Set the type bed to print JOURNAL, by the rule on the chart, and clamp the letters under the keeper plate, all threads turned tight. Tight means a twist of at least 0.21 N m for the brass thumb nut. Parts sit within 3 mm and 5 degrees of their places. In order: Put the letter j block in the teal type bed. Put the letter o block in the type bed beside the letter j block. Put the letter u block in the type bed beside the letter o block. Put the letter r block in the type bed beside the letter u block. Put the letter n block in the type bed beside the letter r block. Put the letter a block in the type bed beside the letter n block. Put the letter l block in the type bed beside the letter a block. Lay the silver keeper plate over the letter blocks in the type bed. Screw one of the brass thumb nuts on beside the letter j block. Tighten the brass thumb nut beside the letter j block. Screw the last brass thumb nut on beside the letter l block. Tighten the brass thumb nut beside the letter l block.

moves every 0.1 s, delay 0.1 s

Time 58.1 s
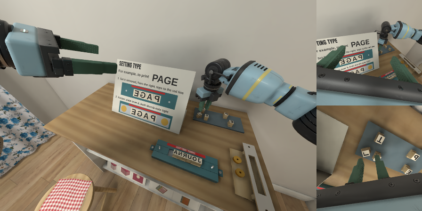C541 R558599355500600500595500531027e599549291 L469520317572532561562511422110e384566278

R499508500
hold
hold
R499502501
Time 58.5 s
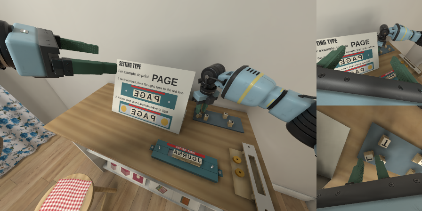C541 R557602355500600500595500531027e599550291 L469520317572531561562511422110e384566278

R499504501
R499507500
R500510500500499500500
R500511500
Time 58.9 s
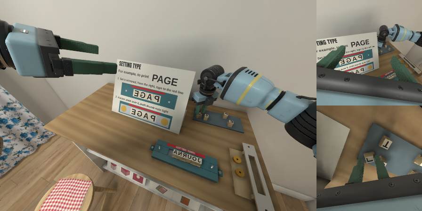C541 R557605355500600500595500531027e598551291 L469520317572531561562511422110e384566278

R500511501
R499508501
R499505500
hold
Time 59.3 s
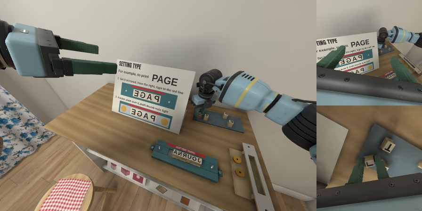C541 R557609356500600500595500532027e598553291 L469520317572532561562511422110e384566278

hold
R500500500500500500488
hold
hold
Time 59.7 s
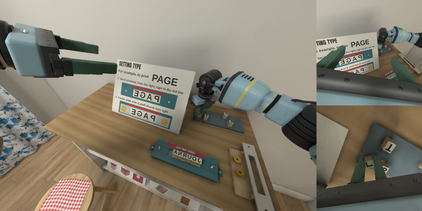C541 R557609356500600500595500532019e598553291 L469520317572531561562511422110e384566278

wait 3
R500495500
R501489500
R501478500
R503470499
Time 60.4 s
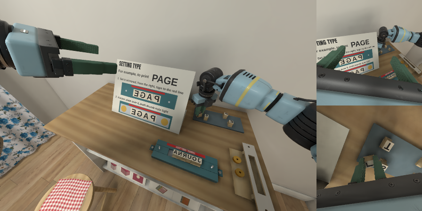C541 R557604356500600500595500532019e598551291 L469520317572531561562511422110e384566278

R516469494
R528476485
R524487468
R511496453
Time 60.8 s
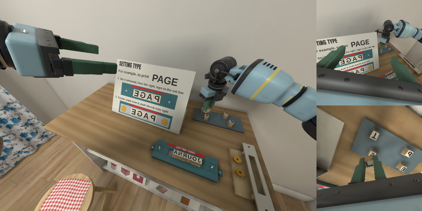C541 R565594349500600501595500532019e608547285 L469520317572531561561511422110e384566278

R493500447
R478501447
R466502452499495500500
R460501457499489500500e495499504
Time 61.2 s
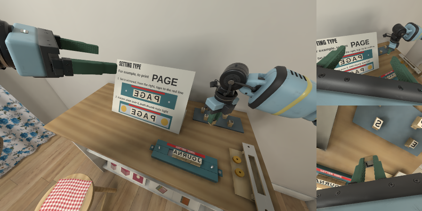C541 R558593327500600501594499535019e617548279 L469520317573531561561511422110e384566278

R455501462499481500500e485498512
R451500466499475500500e478499517
R448501470499471500500e470501521
R447500475499470500500e466500522
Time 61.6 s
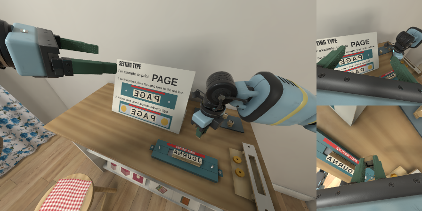C541 R540593313500600501580499560019e612548283 L469520317572532561562511422110e384566278

R447501479499470500500
R448502483499471500500
R456507487499476500500
R468512491500482500500
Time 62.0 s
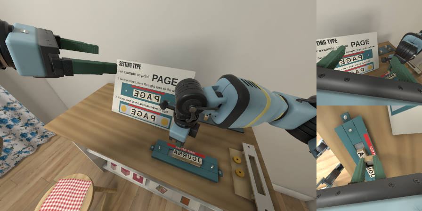C541 R518594304501600500547500588019e595548293 L469520317572532561562511422110e384566278

R483513495500490501500
R494511498
R499507500
hold
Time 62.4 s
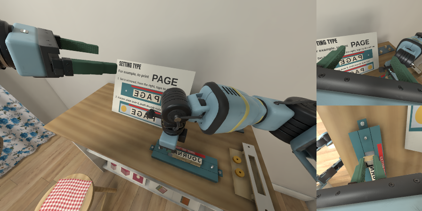C541 R511599302500600500535500594019e587551295 L469520317572532561562511422110e384566278

hold
hold
R501501500
R501502500
R501504500
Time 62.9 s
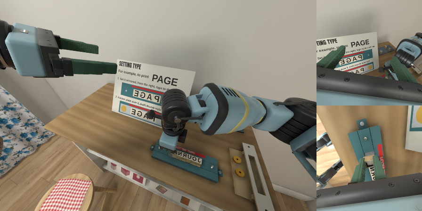C541 R511600302500600500535500593019e587551295 L469520317572531561562511422110e384566278

R501506500
R501509500
R501510500501500501500
R500510500
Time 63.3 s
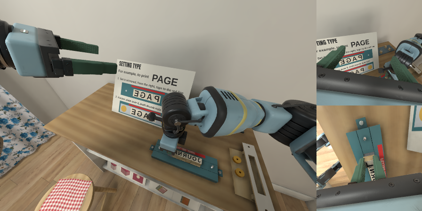C541 R512603302499600500536500593019e588554295 L469520317572531561562511422110e384566278

R500508500
R500507500
R500506500
R500504500
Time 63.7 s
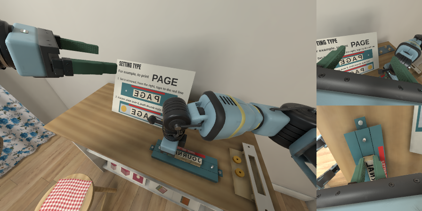C541 R512607302499600501536500593019e588555294 L469520317572531561562511422110e384566278

R499503499
hold
hold
hold
R500500499499500500510
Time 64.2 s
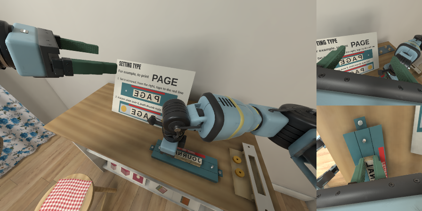C541 R512607302499600501536499593019e588556294 L469520317572532561562511422110e384566278

R500500499499500500508
hold
hold
R500498501
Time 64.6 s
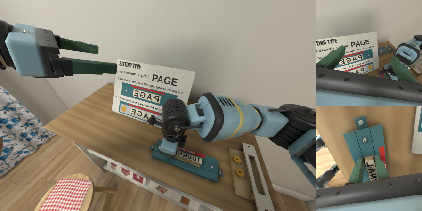C541 R512607302499600500536500593027e588556294 L469520317572531561562511422110e384566278

R500494501
R500486500
R500477499
R500471500
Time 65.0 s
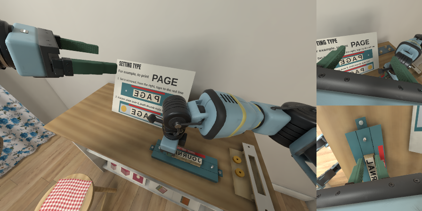C541 R512601302499600500536500593027e588553295 L469520317572531561562511422110e384566278

R500470500
R500475500
R500483500
R500491500
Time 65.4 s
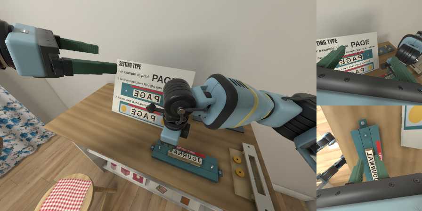C541 R512591302499600500535500594027e588547295 L469520317572531561562511422110e384566278

R500496500
Re500495500
hold
hold
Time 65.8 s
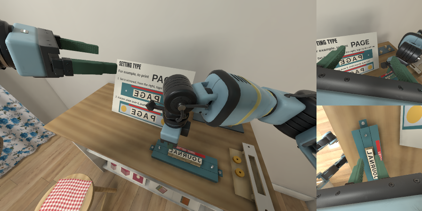C541 R512590302499600500535500594027e588546295 L469520317572531561562511422110e384566278

hold
B497502495
B489506481
B481511466
B478512461
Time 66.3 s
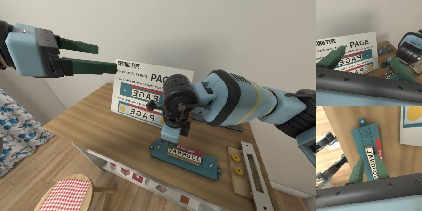C541 R512590302499600500535501594027e587546294 L469521317572532561562510422110e383565277

B482509470
hold
hold
hold
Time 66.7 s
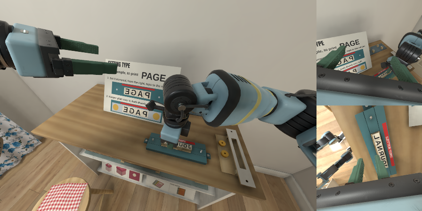C541 R512590302499600500535500594027e588546296 L469520317572531561562511422110e384566279

hold
hold
hold
hold
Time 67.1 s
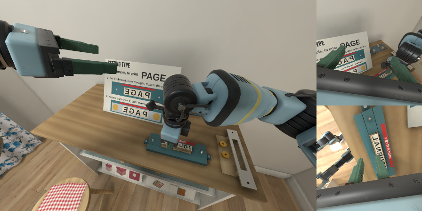C541 R512590302499600500535500594027e588546295 L469520317572531561562511422110e384566278

R506500500500504500500 L499500501
R514499500500508500500 L498500501500499500500
R527499499500516500500 L496501501500498501500
R539500499500523500506 L494501502500498501500
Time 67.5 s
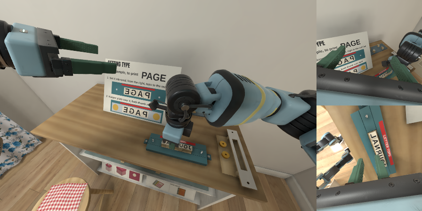C541 R516590302499600500543500590027e594546293 L469520318572532562562511422110e383565277

R550500499500530500500 L492501503500498501500
R558500499500535501509 L489502503500497502500
R563500499500538501500 L486502504500495502500
R564500498500538500506e551497458 L485502504500495502500
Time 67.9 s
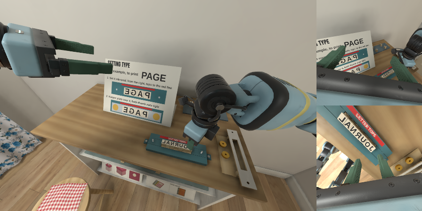C541 R539590302499600500580501560040e615547280 L464521319568533565565512425110e380565275

R563500498500538499500 L484502504500495503500
R562500499500538499507 L483502504500495503500
R562503499500538500500 L485501504500495502500
R559508499500535500503 L487501503500496502500
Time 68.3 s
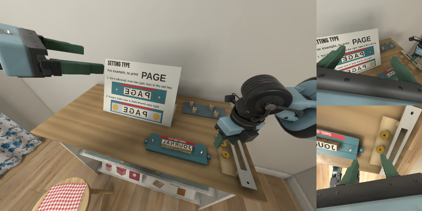C541 R566590302499600500600501507053e634547260 L457522320562535570570515430110e377564271

R542519499500525499500 L490501502500497502500
R522528500500513499500 L492501502500497501500
R508526500500505500500 L494501502
R501517500500501500500 L496500501500499500500
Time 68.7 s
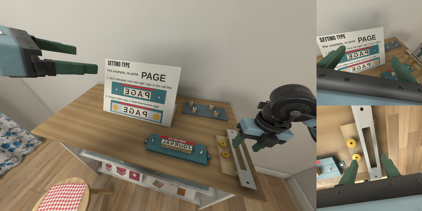C541 R582599301500600500597500475056e639549250 L453522321558536573573516434110e375564270

R499508500
hold
R500500500
hold
R500500500500500500497
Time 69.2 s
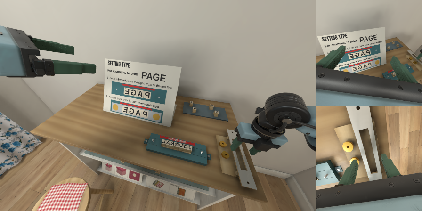C541 R582602301500600500597500475056e639550250 L452522322558537573574516434110e375563269

R500502500500500500497
R501504501
R501507501
R501510501499500501500
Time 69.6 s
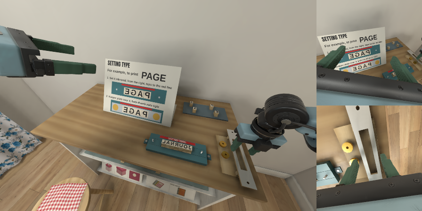C541 R582603302500600500597500475053e639551250 L452522321558536573573516434110e375563269

R501512501e501499499
R501512501
R501508500
R500505500
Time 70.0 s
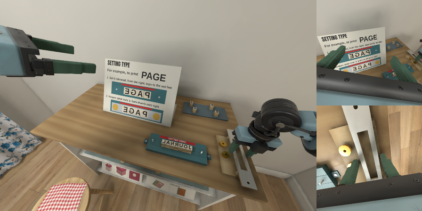C541 R583608302499600499597501475053e639550250 L453522321558536573573516434110e375563269

hold
R500501500
R500500500500500500481
hold
